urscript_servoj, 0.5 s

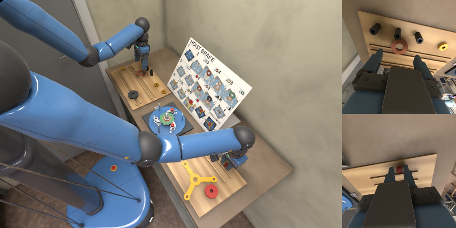R joints 19 26 62 0 -88 -20, 558 -382 32, 0 0 -100, 1 -100 0, 27. L joints 15 22 77 -3 -109 -16, 508 344 85, -19 0 -98, 1 -100 0, 87. Torso joints 803. Base. Camera 210 -524 790, 30 52 -80, 86 -51 -1
servoj([0.3354, 0.4517, 1.0744, -0.0005, -1.5295, -0.3439]) # right
rq_move(182) # right
servoj([0.2649, 0.3771, 1.3465, -0.0559, -1.9078, -0.2723]) # left
rq_move(18) # left
set_torso([0.803])
set_base([0.000, 0.000, 0.0000])

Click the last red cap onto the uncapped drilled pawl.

servoj([0.3371, 0.4546, 1.0513, -0.0005, -1.5075, -0.3455]) # right
rq_move(237) # right
